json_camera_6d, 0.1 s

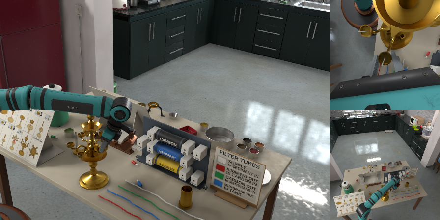R -274 167 1652, -41 76 50, 24 -43 87, 35. Base. Camera 1173, 5 -89 -46
{"arm": {"position": [-0.274, 0.167, 1.652], "rotation": [-0.877, -0.480, 0.006, 0.243, -0.433, 0.868], "gripper": 0.035}, "base": [0.000, 0.000, 0.000]}

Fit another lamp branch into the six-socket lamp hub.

{"arm": {"position": [-0.275, 0.173, 1.656], "rotation": [-0.877, -0.481, 0.006, 0.244, -0.433, 0.868], "gripper": 0.001}, "base": [0.000, 0.000, 0.000]}
